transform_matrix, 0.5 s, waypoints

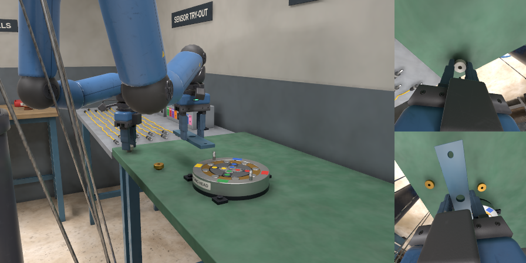R 413 82 959, 0 0 -100, 99 -13 0, 44. L 309 333 884, 0 0 -100, -78 -63 0, 29. Base. Camera -86 -719 1188, 53 82 -23, 84 -54 0
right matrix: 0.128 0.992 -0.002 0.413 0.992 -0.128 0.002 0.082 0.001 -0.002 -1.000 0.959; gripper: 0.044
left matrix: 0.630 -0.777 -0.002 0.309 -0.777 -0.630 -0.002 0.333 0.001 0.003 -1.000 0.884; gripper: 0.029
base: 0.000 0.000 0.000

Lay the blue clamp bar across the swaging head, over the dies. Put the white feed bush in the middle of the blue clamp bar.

right matrix: 0.106 0.994 -0.001 0.421 0.994 -0.106 -0.004 -0.063 -0.004 0.000 -1.000 0.961; gripper: 0.034
left matrix: 0.630 -0.777 -0.002 0.309 -0.777 -0.630 -0.002 0.332 0.001 0.003 -1.000 0.884; gripper: 0.000
